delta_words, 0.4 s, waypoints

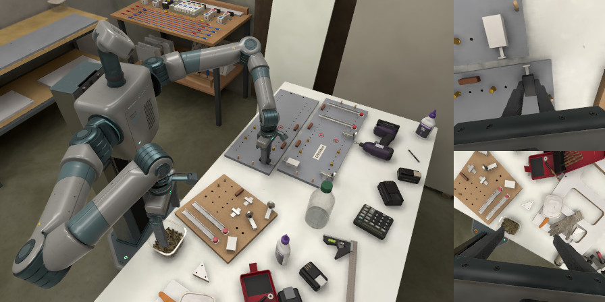R -180 806 508, 0 100 0, -13 0 -99, 122. L 165 1138 1064, 0 100 0, -53 0 -85, 27. Base. Camera 1971, -1 71 70, 100 2 0

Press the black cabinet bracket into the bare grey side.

R right 0 tipaway 0 L down 2 tipaway 0 open 15 B500500500
